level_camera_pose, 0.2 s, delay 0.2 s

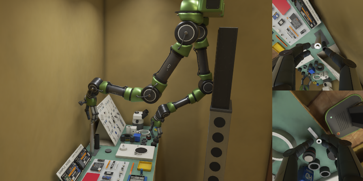R 165 794 1814, 0 100 0, 72 0 -70, 20, tips 0 -19 145, 12 18 147, -12 18 147. L -270 563 1547, 3 100 -3, -66 5 75, 38, tips 0 28 146, 12 -27 147, -12 -27 147. Base. Camera 1591, 1 23 97, 100 -3 0
R541699704500600500572500430020t500500500i500500500m500500500 L433641637503600497434505575038t500500500i500500500m500500500 B500500500

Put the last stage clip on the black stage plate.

R541699704500600500571499430005t500508500i500493500m500493500 L432641637
